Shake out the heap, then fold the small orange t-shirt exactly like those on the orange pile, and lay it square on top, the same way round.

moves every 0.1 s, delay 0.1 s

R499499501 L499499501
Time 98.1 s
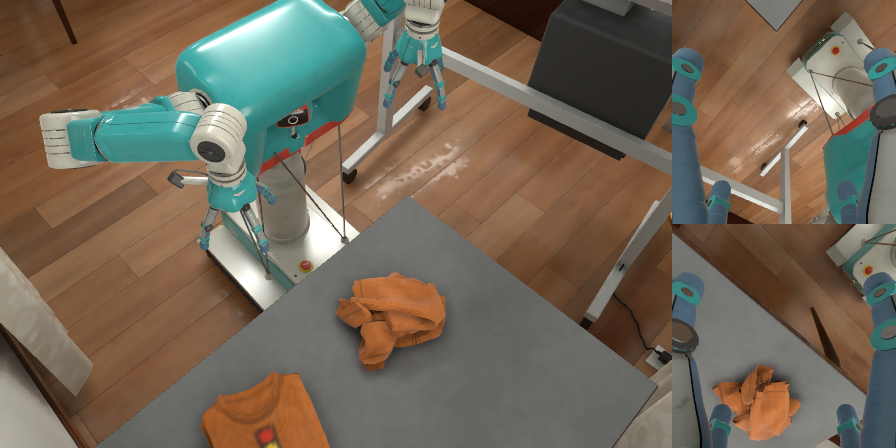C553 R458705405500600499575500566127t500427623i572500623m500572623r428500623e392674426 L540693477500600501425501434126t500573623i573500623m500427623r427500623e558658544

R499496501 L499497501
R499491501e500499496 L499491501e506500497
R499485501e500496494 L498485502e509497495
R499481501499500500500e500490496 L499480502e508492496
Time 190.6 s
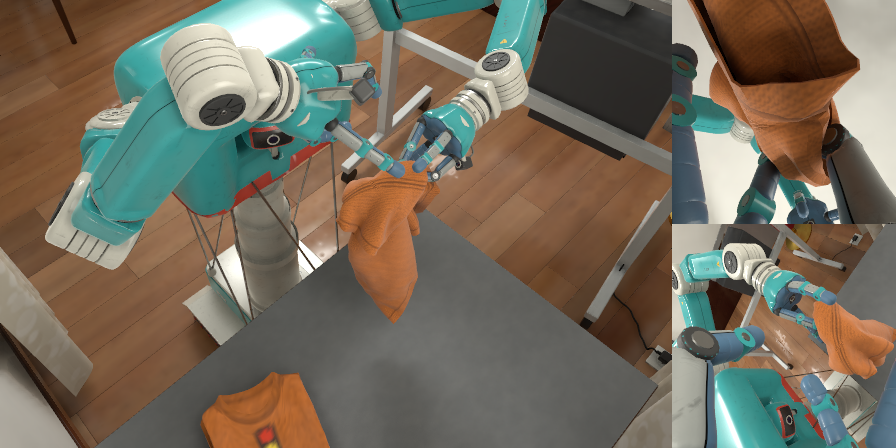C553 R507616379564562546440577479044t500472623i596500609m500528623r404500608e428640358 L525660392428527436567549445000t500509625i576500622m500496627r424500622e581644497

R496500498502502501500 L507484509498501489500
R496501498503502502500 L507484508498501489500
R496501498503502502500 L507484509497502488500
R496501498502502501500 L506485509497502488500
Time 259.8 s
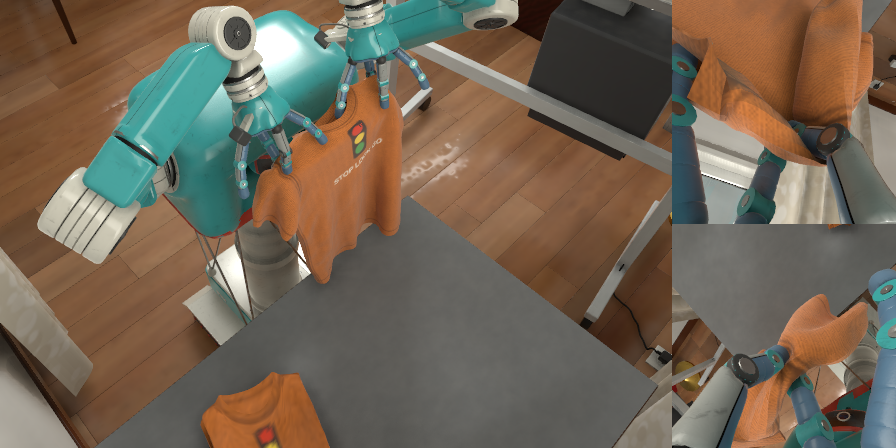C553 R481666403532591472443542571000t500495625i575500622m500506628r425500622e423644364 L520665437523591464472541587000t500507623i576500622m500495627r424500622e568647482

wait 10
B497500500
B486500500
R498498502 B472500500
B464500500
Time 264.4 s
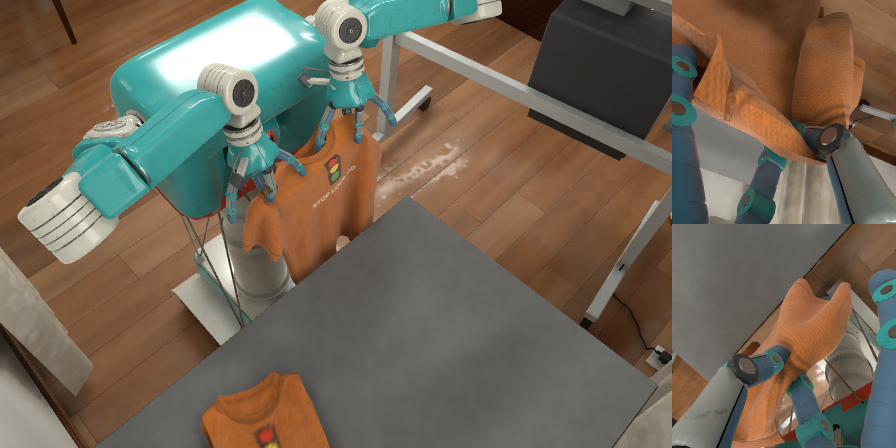C553 R471699414519597483439525575000t500495625i575500622m500507628r425500622e412654369 L510699449514597479463524589000t500507623i576500622m500495627r424500622e564656496

R501522498502500502500 L502522499503499502500
R501522498502499502500 L502522499502499502500
R502522498502499502500e507518493 L502522498502499502500
R502521497502499502500 L502521497502499501500
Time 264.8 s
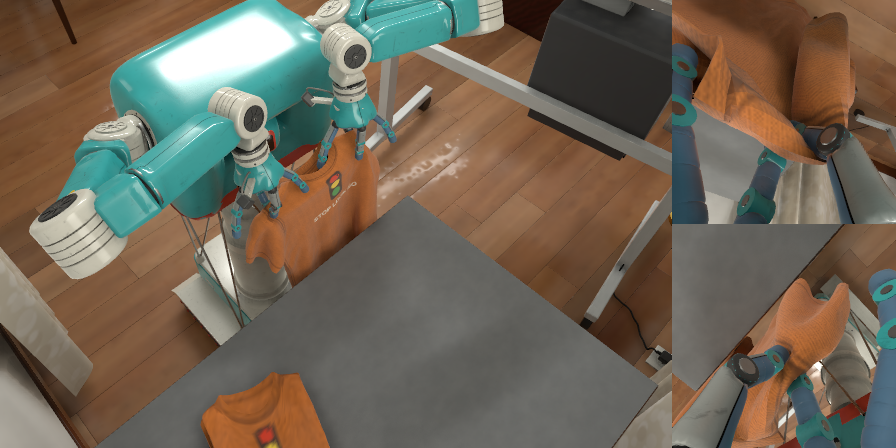C553 R472709413516598487438520576000t500495625i575500622m500507628r425500622e414659367 L511709448511598483461520590000t500507623i576500622m500495627r424500622e567661495

R502520497501499502500 L503521497502499501500
R502520497501500502500 L503520497502499502500
R502519498501500502500 L503519497502499502500
R502518497502499502500 L503518497502499501500
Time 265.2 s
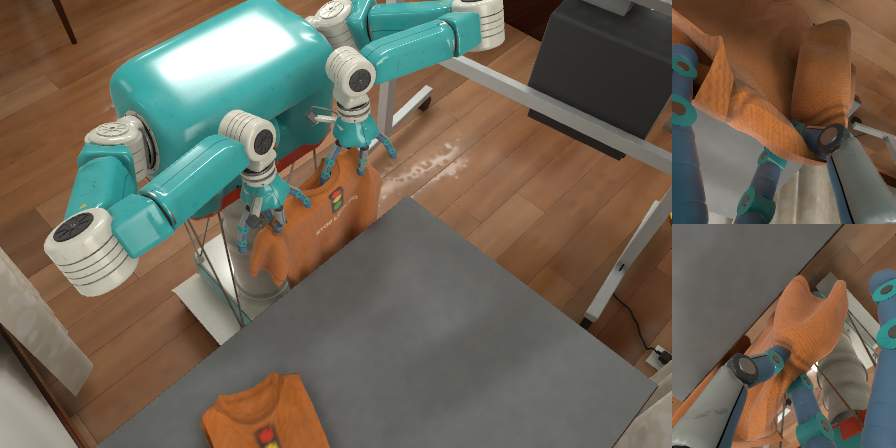C553 R473719412513599489437516575000t500495625i575500622m500507628r425500622e417666364 L512719446509599486459516590000t500507623i576500622m500495627r424500622e568668493

R502518497502499502500 L503518497502499501500
R502517497501500502500 L503517497502499501500
R503516498501500502500 L503516498502499501500
R502514498501499501500 L502514498501499501500
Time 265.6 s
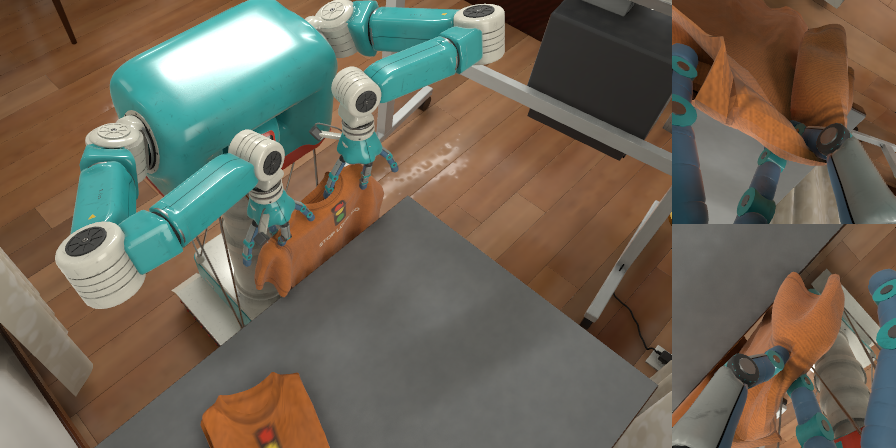C553 R474727410509599492435512575000t500496624i575500622m500507628r425500622e418672363 L514727445507599489457513590000t500507623i576500622m500495627r424500622e570673491

R502513497501499501500 L502513498501499501500
R501507498m500448444 L501507499
L500502500
hold
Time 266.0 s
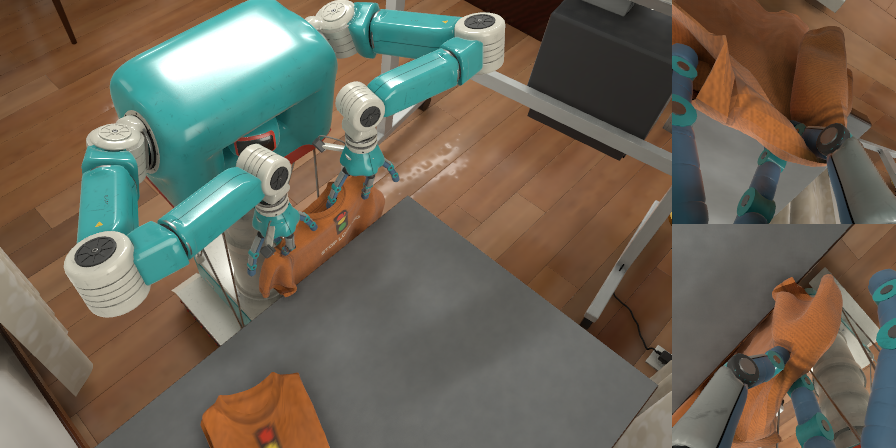C553 R475733409508599494435510575000t500496624i575500622m500507628r425500622e419676362 L515733444506599491456511589000t500507623i576500622m500495627r424500622e570677490

hold
Rt500534469
hold
hold
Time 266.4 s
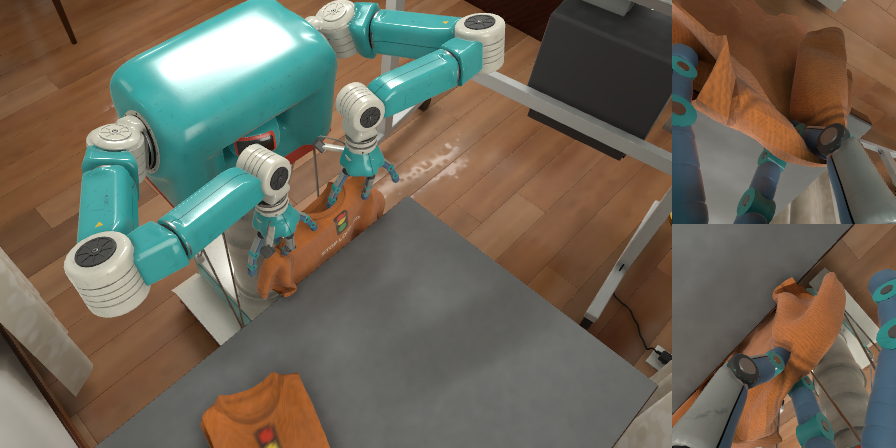C553 R475733409508599493435510575000t500496624i575500622m500507628r425500622e419676362 L515733444506599491456511589000t500507623i576500622m500495627r424500622e570677490

R499499501
hold
hold
hold
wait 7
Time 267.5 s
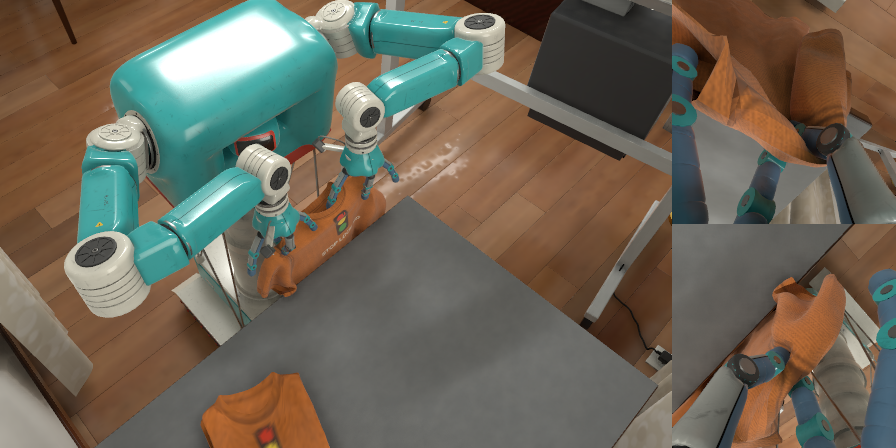C553 R475733409508599493435510575000t500496624i575500622m500507628r425500622e419676362 L515733444506599491456511589000t500507623i576500622m500495627r424500622e570677490

hold
R502502497 L503502498
R505505494 L506505494e501501501
R507507492 L508507492
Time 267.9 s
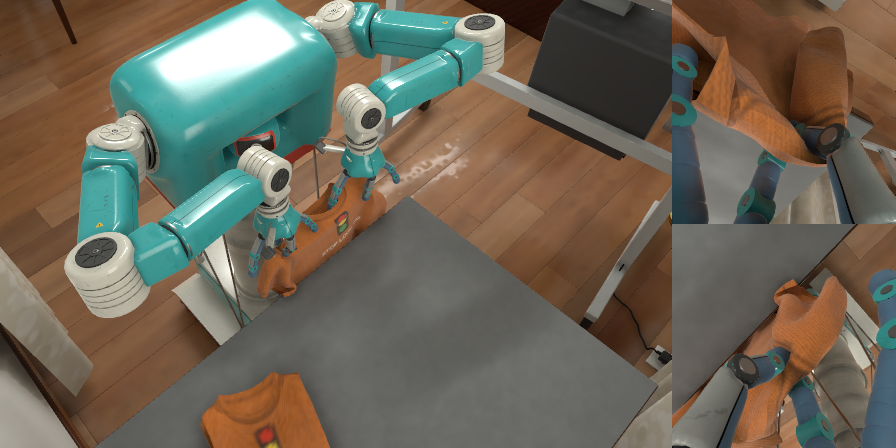C553 R476734408508599493435510575000t500497624i575500622m500507628r425500622e419676362 L515734443506599491456511589000t500507623i576500622m500495627r424500622e570678490

R507507491 L508506491500499500500
R508507491 L508507492
R508507491 L508507491500499500500
R508508491 L509508490
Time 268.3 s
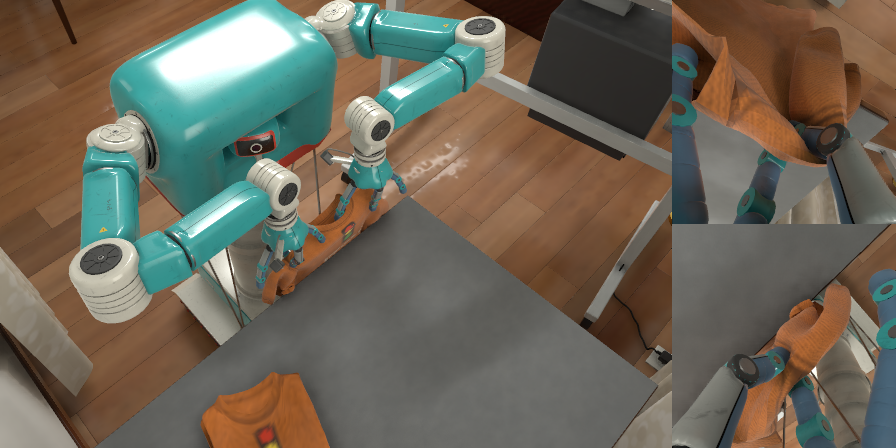C553 R480738404508599493435510575000t500497624i575500622m500507628r425500622e420679361 L519738439506599491455510589000t500507623i576500622m500495627r424500622e571680490

R509507490 L509507490500499500500
R510507489 L509507490
R510507488 L510507489499499500500
R510507488 L511507488
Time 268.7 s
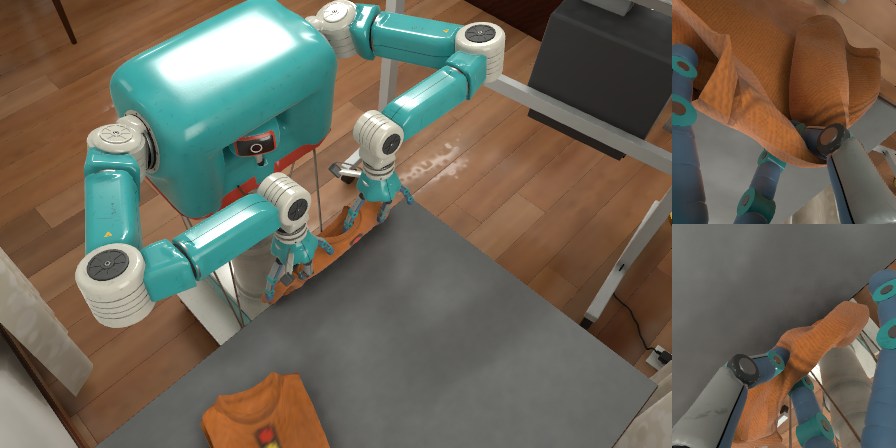C553 R484742400508599493435510575000t500497624i575500622m500507628r425500622e421682361 L523742434506599492454510588000t500507623i576500622m500495627r424500622e571683489

R510506489 L511506488500499500500
R510506488 L511506488500499500500
R511506487 L511505488499499500500
R512506487499500499500 L512505488499499499500
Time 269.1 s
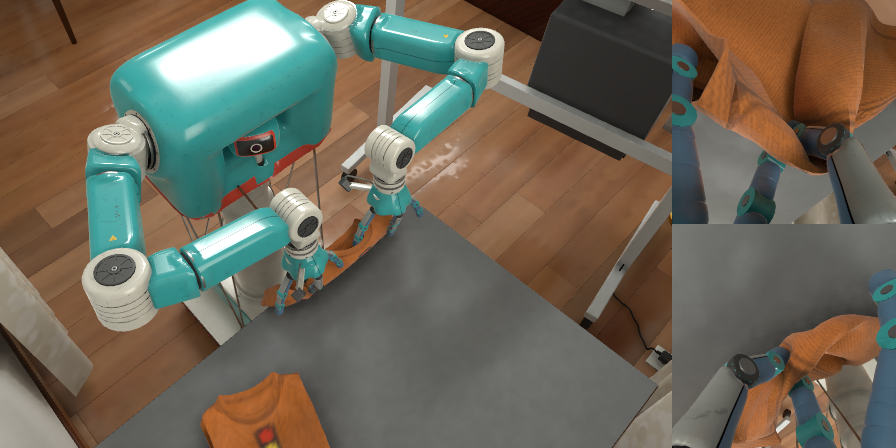C553 R488745394508599493435510575000t500497624i575500622m500507628r425500622e422685361 L528745428506599491453510588000t500507623i576500622m500495627r424500622e571685489

R512505487 L513505487499499499500
R512505486e504501501 L512505486
R512505486499500499500 L513505486499498500500
R513504486 L513504486
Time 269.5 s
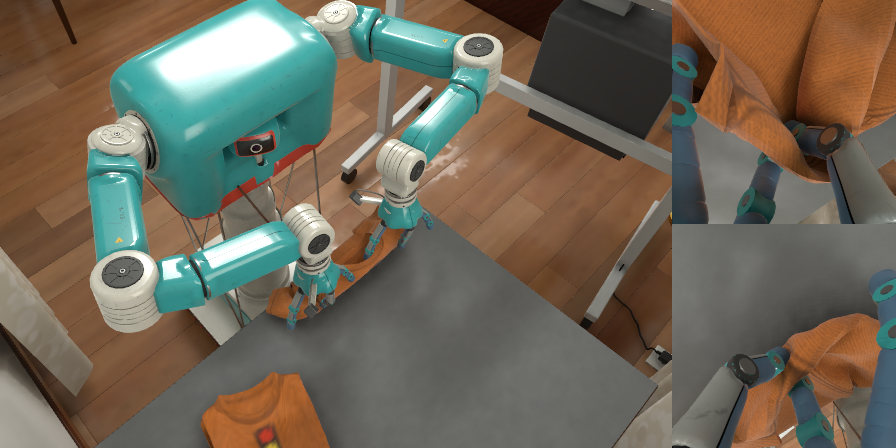C553 R494748388508599493435511575000t500497624i575500622m500507628r425500622e423687361 L533748422506599490452511587000t500507623i576500622m500495627r424500622e571688487

R513504485 L513504486499499499500
R512504485499500499500 L513504486499499499500
R512504486 L514504486
R513503486 L513503486499499499500
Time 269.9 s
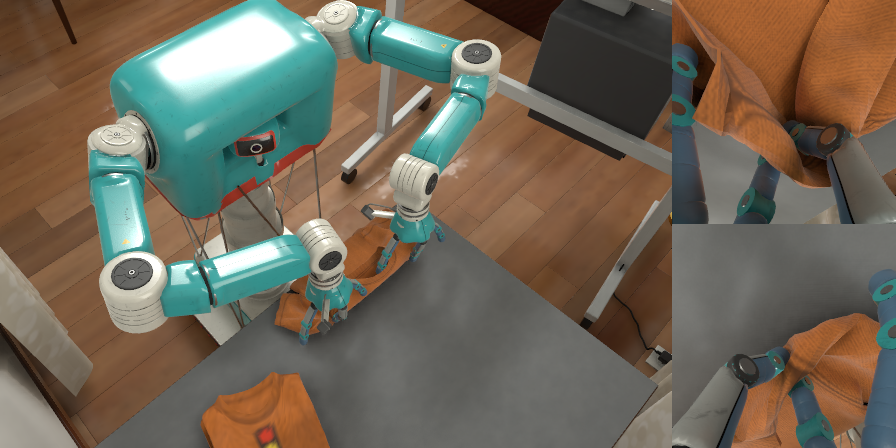C553 R500750381510599492435513575000t500497624i575500622m500507628r425500622e426688361 L539750416507599490450512586000t500507623i576500622m500495627r424500622e569690485

R513503486499500499500 L513502486499498499500
R512503486 L513502486
R512502486499500499500 L512502486498499499500
R512502486498500499500 L512501487
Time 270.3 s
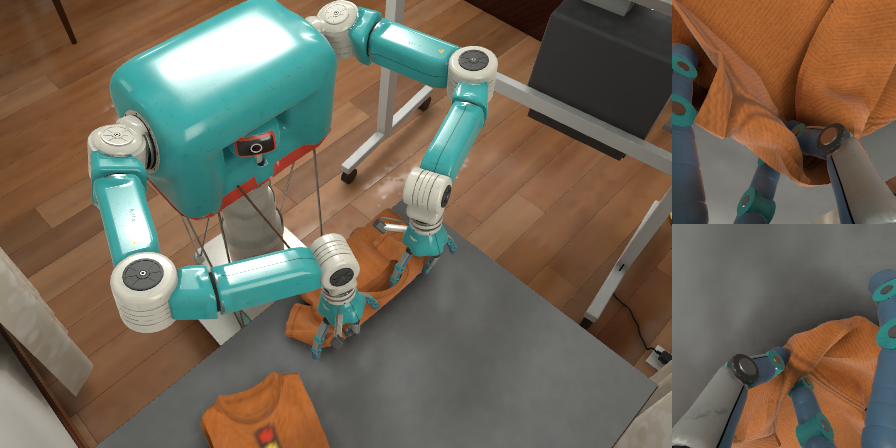C553 R505752375511599491435514575000t500497624i575500622m500507628r425500622e429690362 L545752409508599489448514585000t500507623i576500622m500495627r424500622e568692482

R511502487498500499500 L512501487498499499500
R511501487499500499500 L511501487
R511501487499500498500 L512501487499499498500
R511501488 L512501488
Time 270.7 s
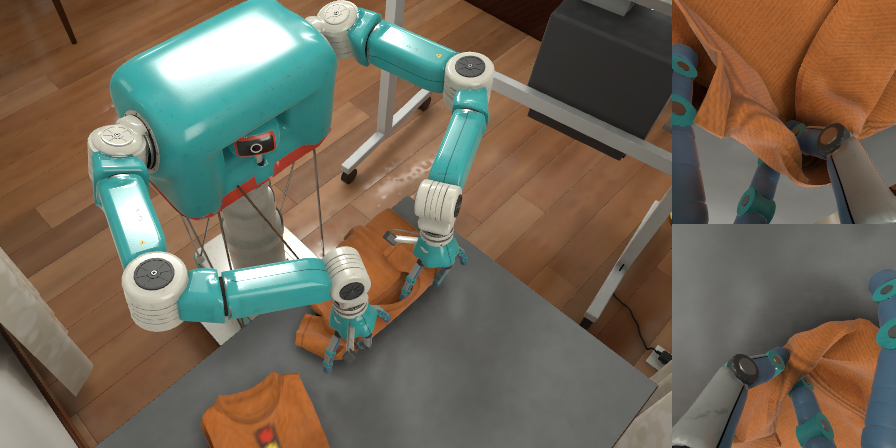C553 R511754369512599489435516574000t500497624i575500622m500507628r425500622e432692364 L550754403509599487448516584000t500507623i576500622m500495627r424500622e566693480

R511501488498500499500 L510501488498500499500
R511500488498500499500 L511500489498499499500
R510499489 L510500489
R509499489499500499500 L509500489499499499500
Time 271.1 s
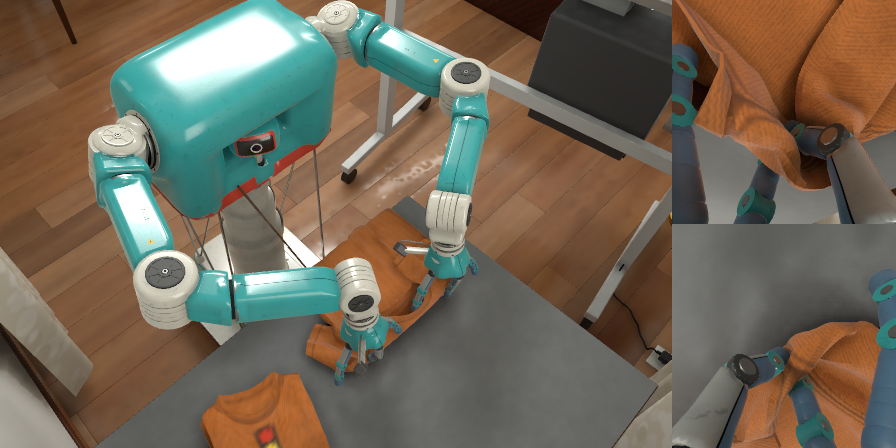C553 R516755363513598487436518574000t500497624i575500622m500507628r425500622e436693365 L555755398511598485447518583000t500507623i576500622m500495627r424500622e564694477

R509500489 L509500490
R509500490499500499500 L509499491499500499500
R508499492499500499500 L508499492499500499500
R504499495 L505498495
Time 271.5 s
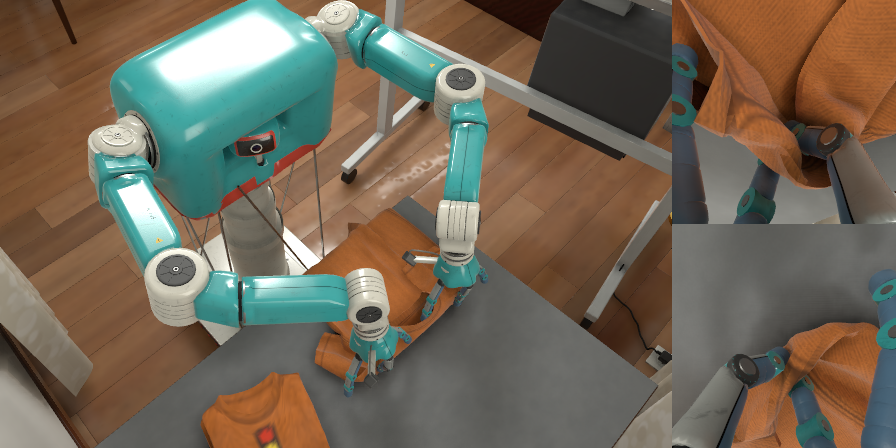C553 R520755358514598487436520574000t500497624i575500622m500507628r425500622e439695367 L559755393512598484447520582000t500507623i576500622m500495627r424500622e561695474

hold
R499498500499500500500
hold
hold
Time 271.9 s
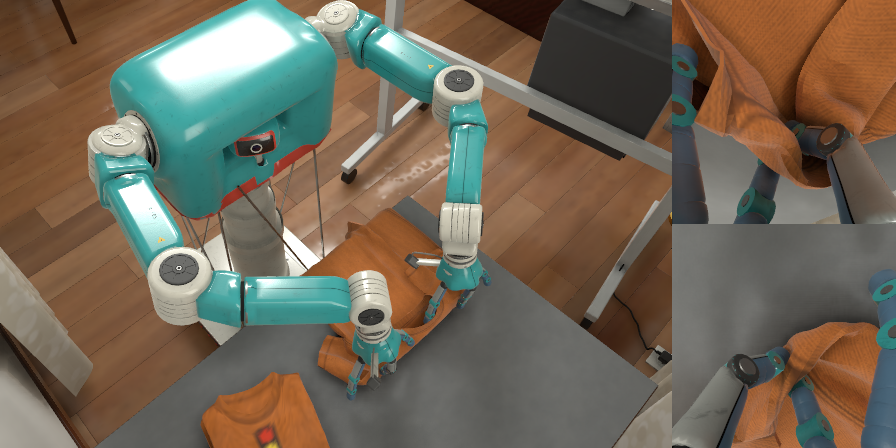C553 R520755358515598486436520574000t500497624i575500622m500507628r425500622e440695367 L560755392512598484447520582000t500507623i576500622m500495627r424500622e560695473

hold
hold
hold
hold
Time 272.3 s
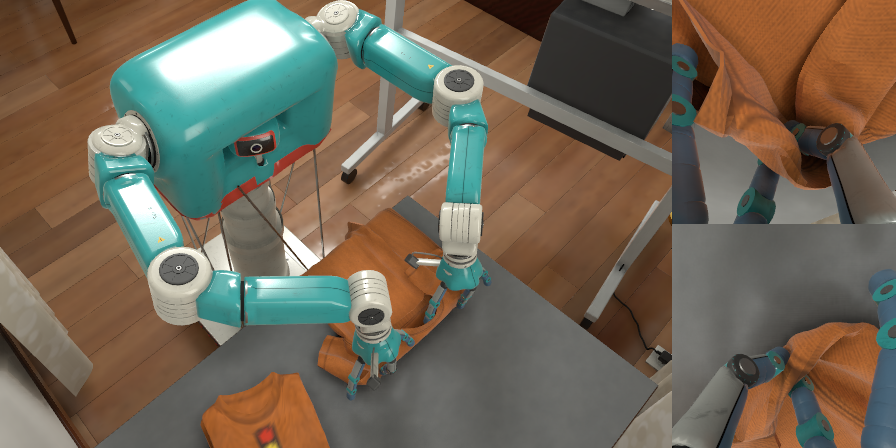C553 R520755358515598486436520574000t500497624i575500622m500507628r425500622e440695367 L560755392512598484447520582000t500507623i576500622m500495627r424500622e560695473

B507500500
B521500500
B535500500
B544500500
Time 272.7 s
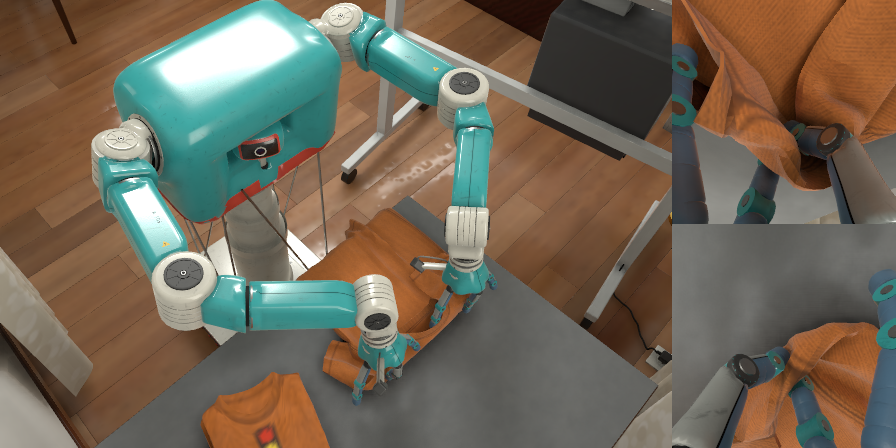C553 R524755353515598485436521574000t500497624i575500622m500507628r425500622e443695364 L564755388512598483447521582000t500507623i576500622m500495627r424500622e563695469

L500499500 B547500500
B541500500
B528500500
R498497502 B514500500
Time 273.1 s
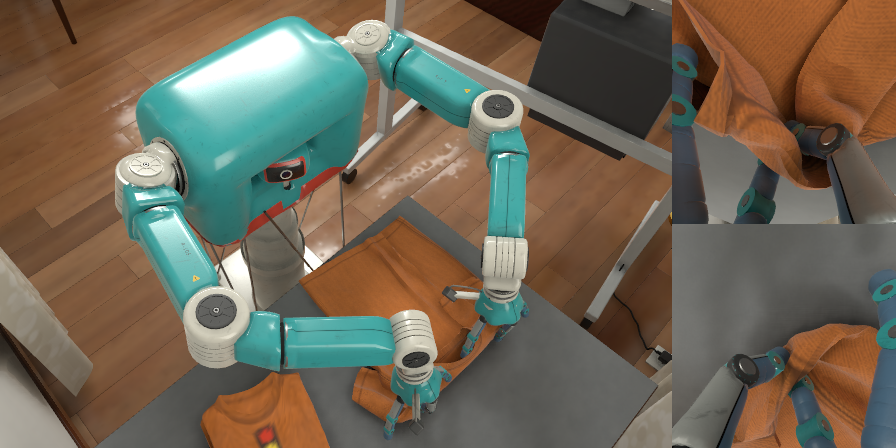C553 R537756339514598486436520574000t500497624i575500622m500507628r425500622e455695350 L576756374512598484447520582000t500507623i576500622m500495627r424500622e575695456

hold
hold
hold
hold
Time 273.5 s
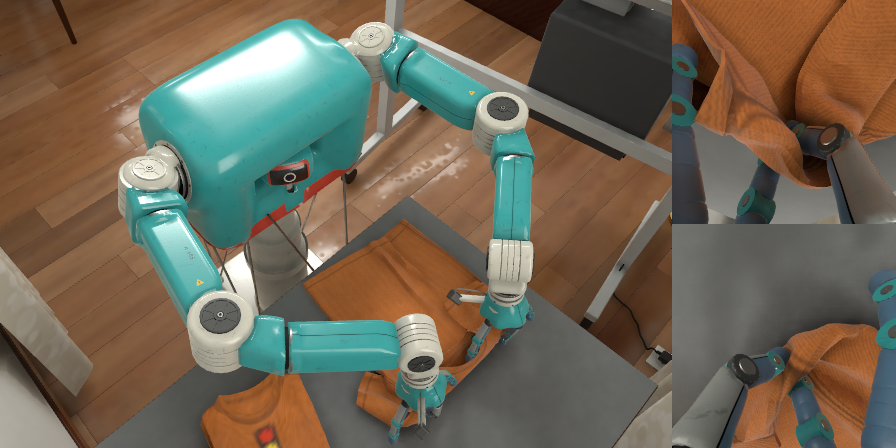C553 R538755338515598486436520574000t500497624i575500622m500507628r425500622e457695348 L577755372512598484447520582000t500507623i576500622m500495627r424500622e577695453

hold
hold
hold
hold
Rt500529475i503500499m500453454r498500499 Lt500472477i502500499m500547455r498500499
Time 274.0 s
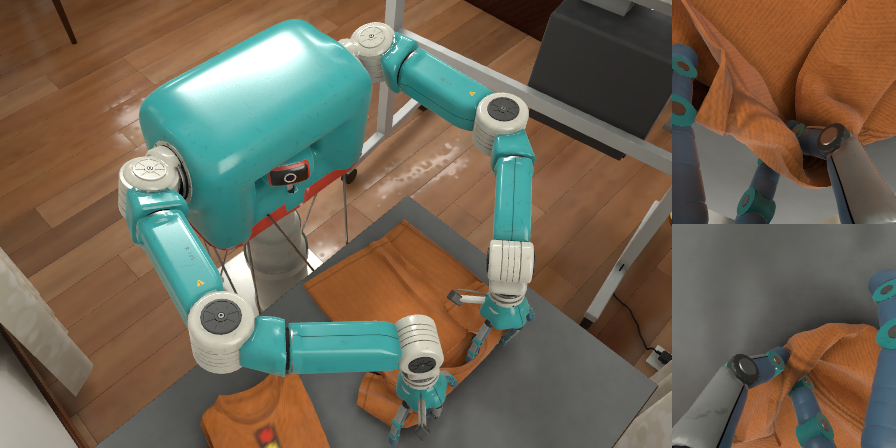C553 R538755338515598486436520574000t500497624i575500622m500507628r425500622e458695348 L577755372512598484447520582000t500507623i576500622m500495627r424500622e577695453

Rt500510489i511500494m500472477r489500494 Lt500490490i510500494m500528477r489500495
Rt500487498i517500490m500499491r485500491 Lt500510499i518500488m500503492r487500493
Rt500481500i516500490m500518497r483500489 Lt500516501i515500490m500482496r486500491
Rt500479502i511500492m500520496r488500491 Lt500517502i510500492m500477496
Rt500488501i506500495m500518500 Lt500511501i506500495r494500495
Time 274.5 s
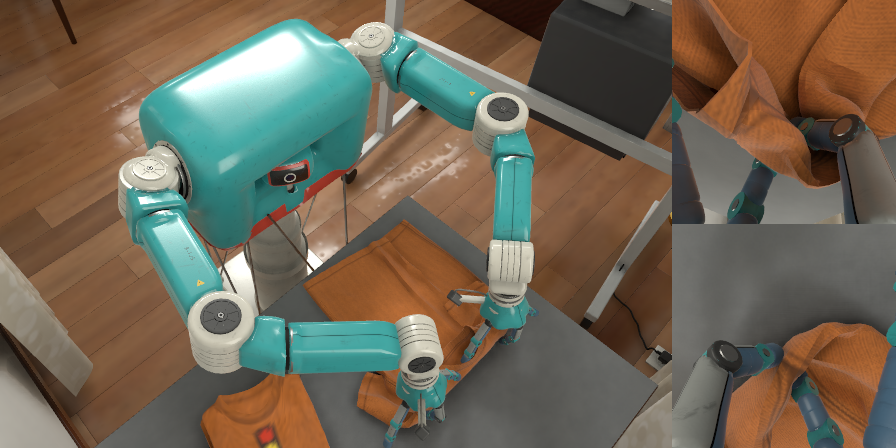C553 R538755338515598486436520574009t500486622i590500613m500508622r411500614e458695348 L577755373512598484447520582007t500515622i590500613m500495622r412500616e577695453

Rt500497500m500507500r498500498 Lt500503500m500491500
Ri503500497m500501501r497500497 Lt500499500m500498501r497500497
Rt500502500r497500497 Lm500501501r495500495
Lr494500495
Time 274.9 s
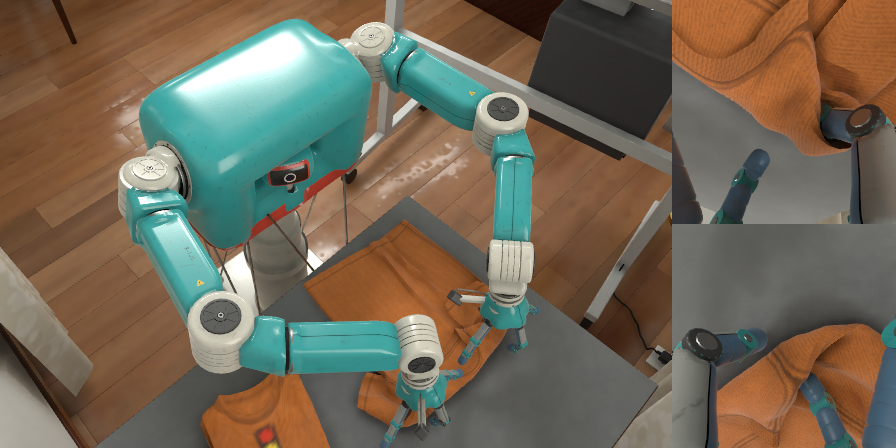C553 R538755338515598486436520574036t500476623i594500611m500524623r407500611e457695348 L577755373512598484447520582035t500524623i596500608m500476623r408500613e577695453

hold
Lr497500497
hold
Lr499500499
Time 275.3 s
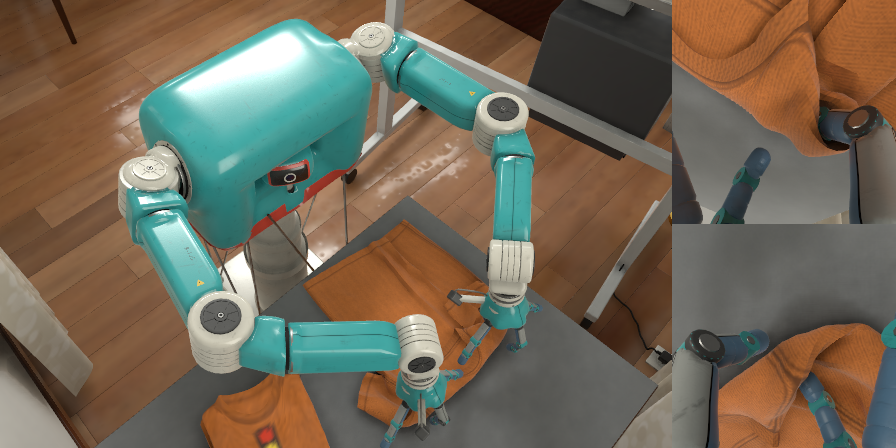C553 R538755338515598486436520574034t500477623i594500611m500523623r407500612e457695348 L577755373512598484447520582034t500524623i596500608m500476623r405500610e577695453

Lr497500497
R500498500 L500499500r497500497
hold
Lr497500497
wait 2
R502500498 L502499498
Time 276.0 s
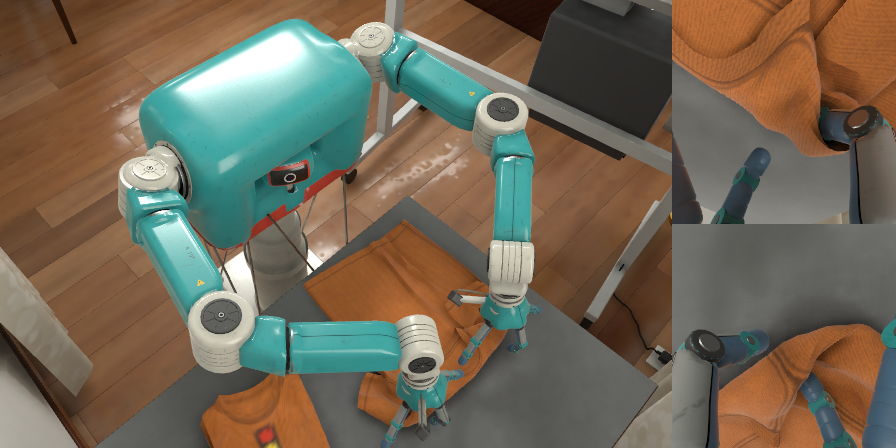C553 R538755338515598486436520574034t500477623i594500611m500523623r407500612e458695348 L578755372512598484447520582034t500524623i596500608m500476623r406500610e577695453

R505501495499500499500 L505500495499500499500
R506501493498500498500 L506501493498500498500
R506501493 L506501493498500498500
R507500493499500498500 L507501493498500499500
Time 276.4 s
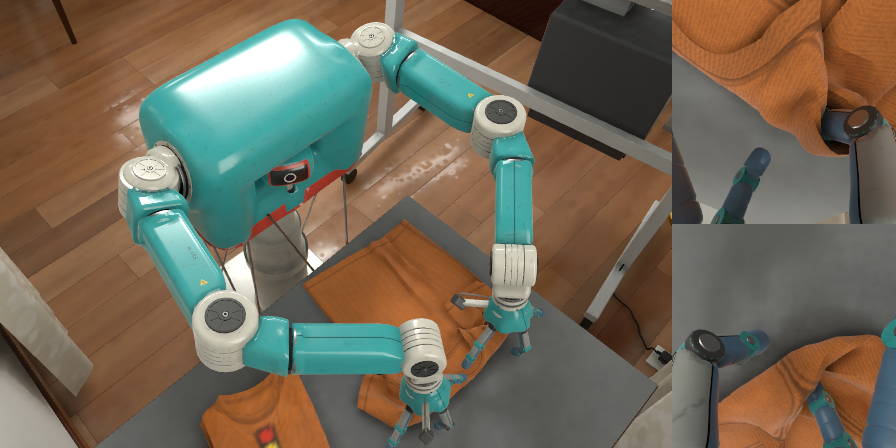C553 R540756336516597484436522574034t500477623i594500611m500523623r407500612e459695349 L579756370513598482447522582034t500524623i596500608m500477623r406500610e576696452

R508500492498500498500 L507500492498500499500
R508499491498500498500 L507499492497500498500
R508499491498500497500 L508498491497499497500
R509498490497500496500 L510498490497499497500
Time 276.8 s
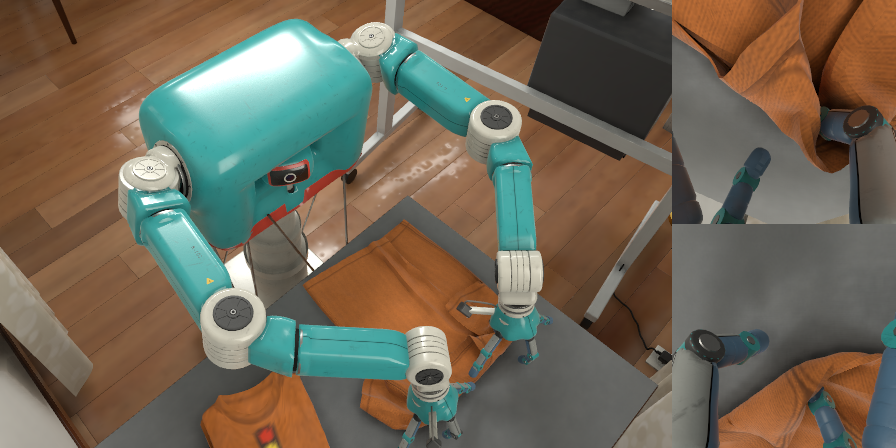C553 R543757332518597482436525573034t500477623i594500611m500524623r407500612e462697350 L583757367515597479448526581034t500524623i596500608m500477623r406500610e574697450

R509498489496500497500 L510498489496500497500
R510497489496500497500 L510497490496500497500
R509496491497500496500 L508497491496500497500
R506496493497500496500 L505495493496500497500
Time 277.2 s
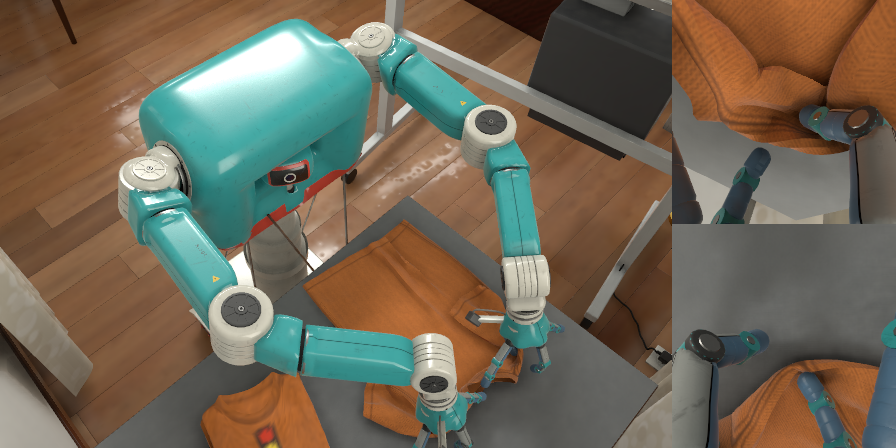C553 R548756327523595478438532572034t500477623i594500611m500524623r407500612e464697352 L587756362519595475448532579034t500524623i596500608m500477623r406500610e571698447

R503494496497500497500 L503494496497500498500
R502490499498500498500 L502490498497500498500
R501485499498500498500 L502485499
R500482499 L501482500498500499500
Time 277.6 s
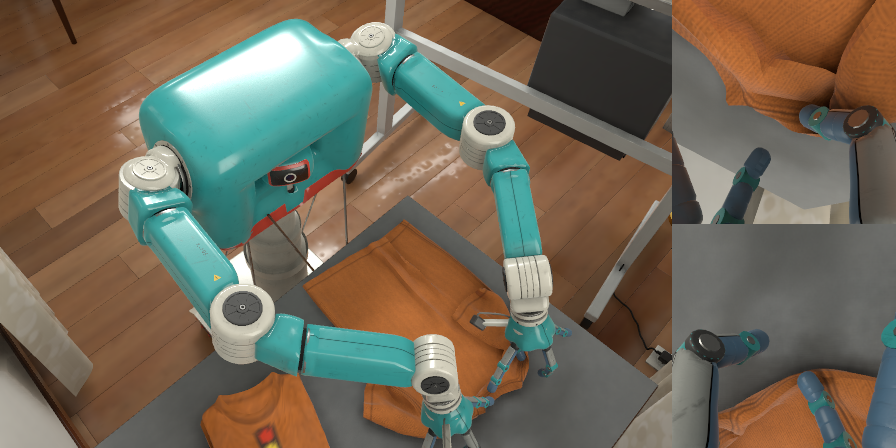C553 R550754325527593474439537570034t500477623i594500611m500524623r407500612e464697352 L589754359522593470449537578034t500524623i596500608m500477623r406500610e571697447

R500481499499500499500 L500481500498500499500
R500482500499500499500 L500482500
R499483501499500499500 L499482500
R499484501500500500500 L499484502
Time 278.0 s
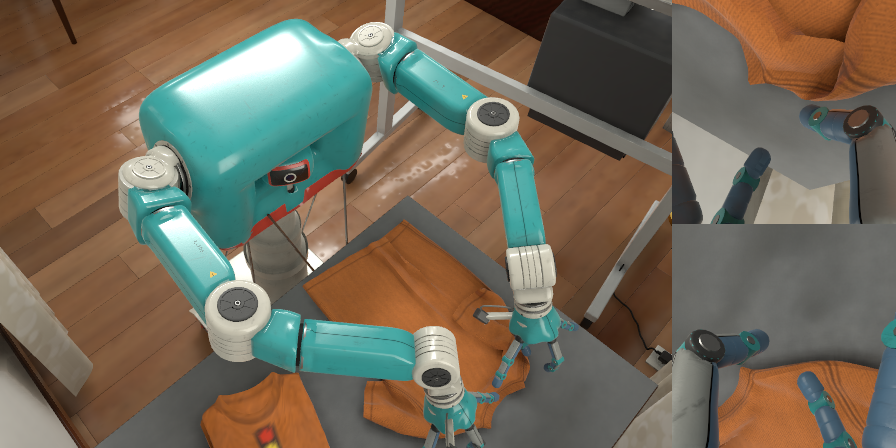C553 R550747324529592472440540569034t500477623i594500611m500524623r407500612e463693352 L590747359523592468450540577034t500524623i596500608m500477623r406500610e572693448

R498485502501500501500 L499485503501500500500
R497486503501500501500 L498486504501500501500
R495486502501500501500 L497486504502500501500
R495487502501500501500 L498487505502500501500
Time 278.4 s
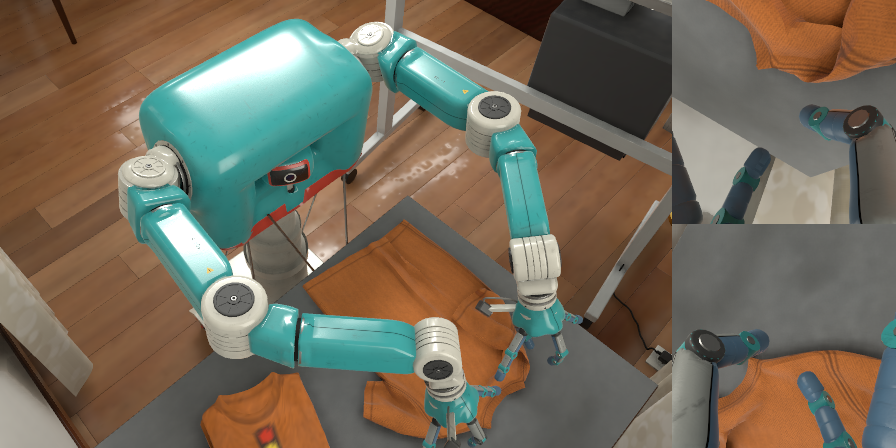C553 R550741325528592473440539570034t500477623i594500611m500524623r407500612e463690351 L589741359523592469450539577034t500524623i596500608m500477623r406500610e572690449

R495487503501500502500 L498488506
R495488504 L498488506501500501500
R495488504501500501500 L497488506
R494490503502500501500 L497489506501500501500
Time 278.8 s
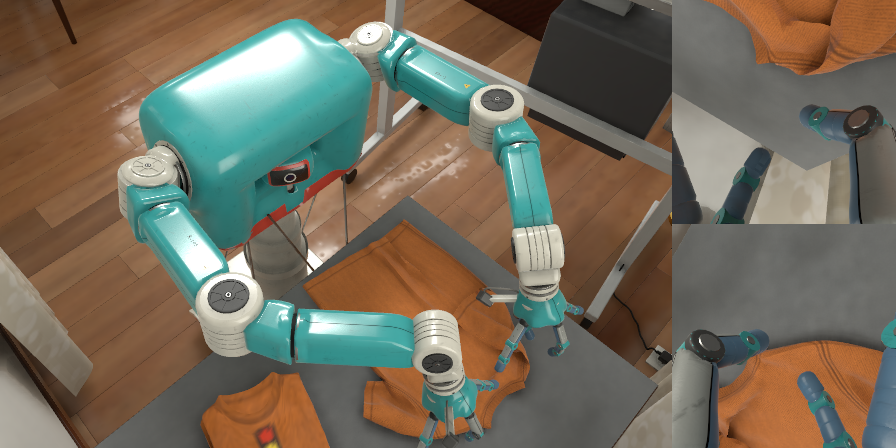C553 R548736326526593474439536570034t500477623i594500611m500524623r407500612e462687351 L589736362522593471449536578034t500524623i596500608m500477623r406500610e573687450

R494491503 L498491506501500501500
R496494503 L499494504501500501500
hold
L499498501
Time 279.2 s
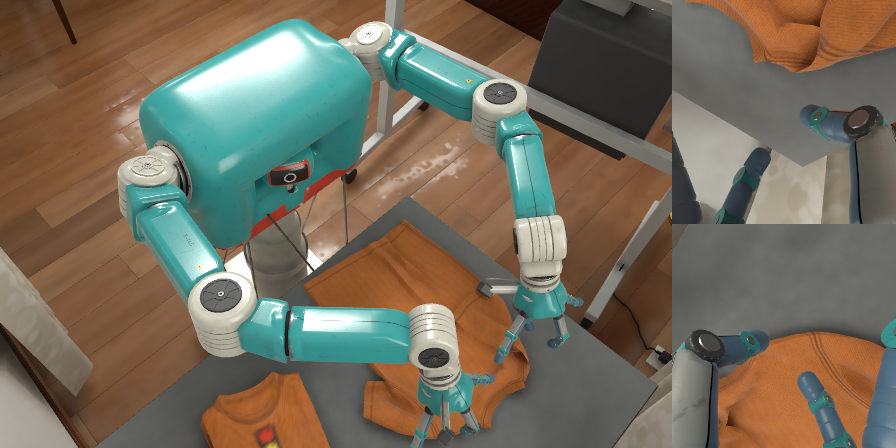C553 R546733327525594476439535571034t500477623i594500611m500524623r407500612e460685350 L588733364520594472449535579034t500524623i596500608m500477623r406500610e574685451

R500498500
hold
R498498502500499501500t500499500m500501500 L498498501t500501500m500499500
R492498506501497502500 L494499505501499501500
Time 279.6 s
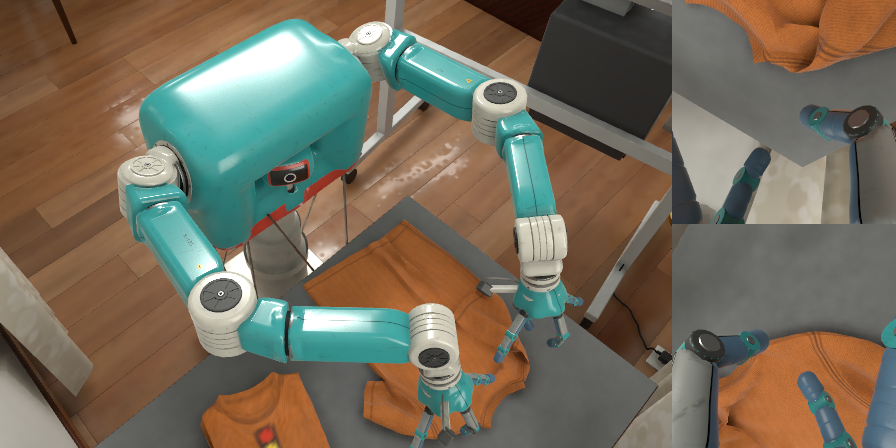C553 R546733327525594476439535571034t500477623i594500611m500524623r407500612e460685350 L588733364520594472449534579034t500524623i596500608m500477623r406500610e574685451

R485497511501495503500t500499500 L489498509503498502500
R480497515502493504500 L485498512503497503500
R478497517502492504500 L484498514503497503500
R478497518502491504500 L484499515504497503500
